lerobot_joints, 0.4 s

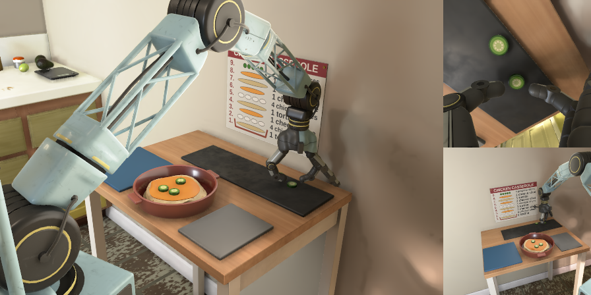R joints 15 48 4 78 -3 54 49, 839 -178 889, 0 1 -100, 49 -87 -1, 38, tips 0 -32 158, 30 122 159, 0 29 160, -30 124 157. Torso joints 459. Base. Camera -272 -534 1496, 80 44 -40, 49 -87 2
{"j1.pos": 15.2, "j2.pos": 48.0, "j3.pos": 3.5, "j4.pos": 77.8, "j5.pos": -2.5, "j6.pos": 54.2, "j7.pos": 49.2, "grip.pos": 25, "thumb_x.pos": 0.0, "thumb_y.pos": -31.6, "thumb_z.pos": 158.0, "index_x.pos": 30.3, "index_y.pos": 122.1, "index_z.pos": 159.3, "middle_x.pos": 0.0, "middle_y.pos": 29.4, "middle_z.pos": 160.3, "ring_x.pos": -30.3, "ring_y.pos": 124.3, "ring_z.pos": 157.2, "t1.pos": 459.2, "forward.pos": 0.0, "left.pos": 0.0, "turn_left.pos": 0.0}

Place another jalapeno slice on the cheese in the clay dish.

{"j1.pos": 14.5, "j2.pos": 48.7, "j3.pos": 2.6, "j4.pos": 77.8, "j5.pos": -1.8, "j6.pos": 53.5, "j7.pos": 52.2, "grip.pos": 25, "thumb_x.pos": 0.0, "thumb_y.pos": -31.9, "thumb_z.pos": 158.1, "index_x.pos": 30.3, "index_y.pos": 125.9, "index_z.pos": 155.5, "middle_x.pos": 0.0, "middle_y.pos": 29.5, "middle_z.pos": 160.2, "ring_x.pos": -30.3, "ring_y.pos": 124.3, "ring_z.pos": 157.5, "t1.pos": 459.2, "forward.pos": 0.1, "left.pos": 0.0, "turn_left.pos": 0.0}
